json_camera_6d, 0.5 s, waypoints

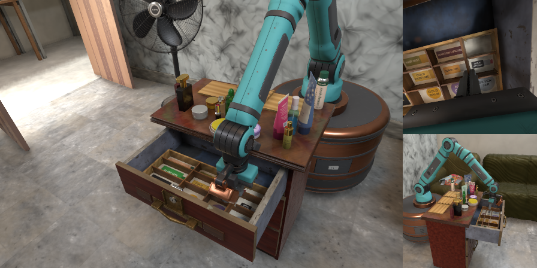R 116 176 808, 15 74 66, 83 27 -49, 3. Camera 1152, -8 -80 -59
{"arm": {"position": [0.116, 0.176, 0.808], "rotation": [0.540, -0.618, 0.572, 0.829, 0.271, -0.489], "gripper": 0.003}}

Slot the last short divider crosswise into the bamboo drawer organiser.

{"arm": {"position": [0.116, 0.185, 0.812], "rotation": [0.542, -0.610, 0.578, 0.829, 0.274, -0.487], "gripper": 0.000}}
